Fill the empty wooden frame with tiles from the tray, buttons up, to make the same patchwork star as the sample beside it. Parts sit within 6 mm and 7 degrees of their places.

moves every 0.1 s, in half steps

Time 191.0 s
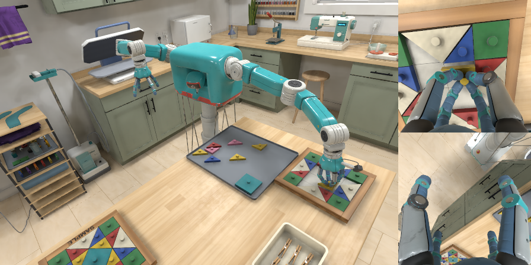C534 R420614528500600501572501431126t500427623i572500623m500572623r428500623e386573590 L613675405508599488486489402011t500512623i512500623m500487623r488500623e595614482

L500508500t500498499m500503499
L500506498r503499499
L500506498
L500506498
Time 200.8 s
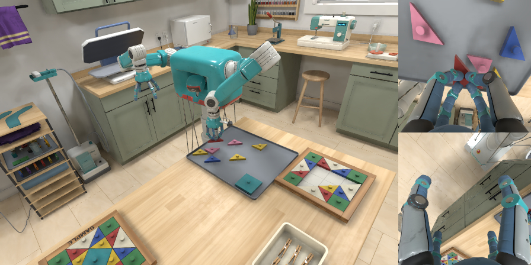C534 R420619528500600501572501431126t500427623i572500623m500572623r428500623e385594585 L507670487501600499518499402010t500511622i511500623m500488622r488500622e564572480

L577480451497502496500e597514521
L584488446495502497500
L590494443495502497500
L592496440495502497500
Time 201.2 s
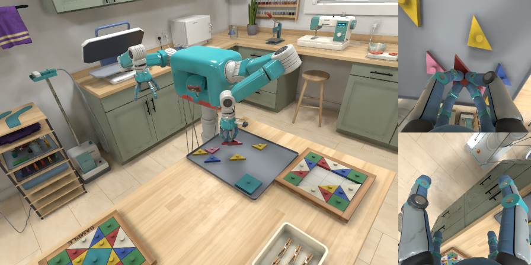C534 R420619528500600501572501431126t500427623i572500623m500572623r428500623e385594585 L525667475502600497517497402010t500511622i511500623m500488622r488500622e588579485

L592498442495502497500
L592498444495502497500e587584547
L592496444495502495500
L594496444
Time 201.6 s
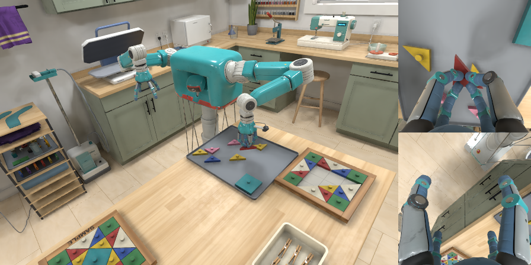C534 R421619528500600501572501431126t500427623i572500623m500572623r428500623e385593585 L546667462504600494516494401010t500511622i511500623m500488622r488500622e607597495

L594498444495502497500
L597498446495502495500
L595496446495502495500e526542534
L595496446
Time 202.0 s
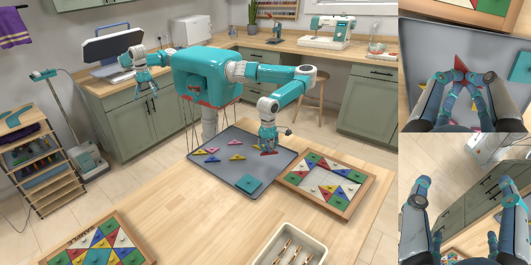C534 R420619528500600501572501431126t500427623i572500623m500572623r428500623e385594585 L567666450507599492514491401010t500511622i511500623m500488622r488500622e615608504

L595496446497502496500
L595496448495502495500
L595496448495502495500
L595496448495502495500
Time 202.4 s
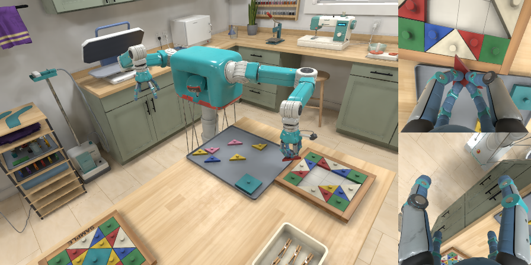C534 R420619528500600501572501431126t500427623i572500623m500572623r428500623e385594585 L588666438509599489513488402010t500511622i511500623m500488622r488500622e617611508

L595498446
L595498446497502496500
L595496448495502495500
L595496448495502495500
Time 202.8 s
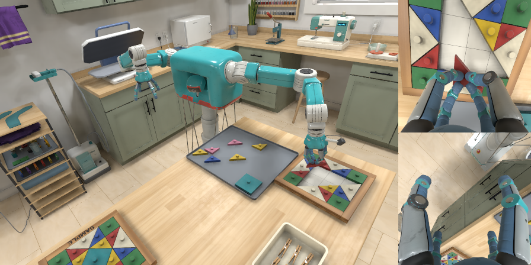C534 R420619528500600501572501431126t500427623i572500623m500572623r428500623e385594585 L608666426511599487511486402010t500511622i511500623m500488622r488500622e615611504

L595500448
L589504451497502496500
L582510456495502495500
L563516465495502495500
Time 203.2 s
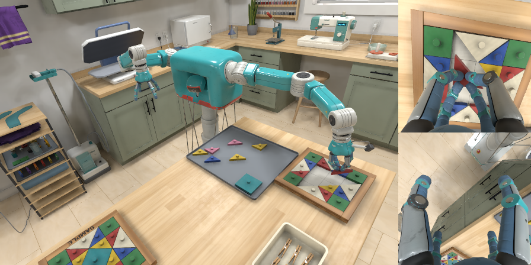C534 R420619528500600501572501431126t500427623i572500623m500572623r428500623e385594585 L628667414512598484510483402010t500511622i511500623m500488622r488500622e608612494

L543518477
L522522488
L506522497
L500512502500500498500
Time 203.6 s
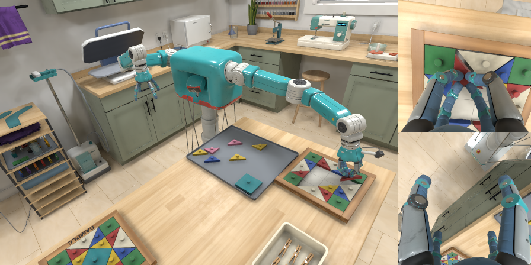C534 R420619528500600501572501431126t500427623i572500623m500572623r428500623e385594585 L633672411513598483509482402010t500511622i511500623m500488622r488500622e603617489

hold
hold
hold
L502498500
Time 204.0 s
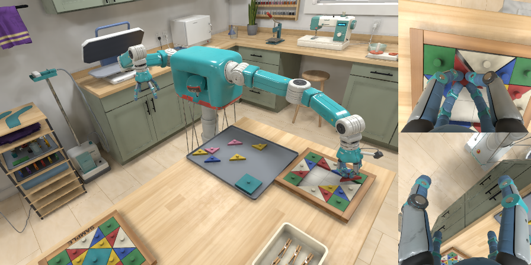C534 R420619528500600501572501431126t500427623i572500623m500572623r428500623e385594585 L633673411514598483509482402010t500511622i511500623m500488622r488500622e603617489

L502502500498500500500
L502506500t500493497m499512494r512499493
L502508500
L502508502
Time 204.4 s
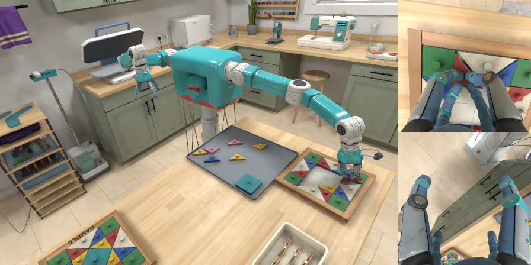C534 R420619528500600501572501431126t500427623i572500623m500572623r428500623e385594585 L634675411514597482509481402010t500511623i511500623m500488622r489500622e603618489

L500508502
L500508502
L502508500
L504506497
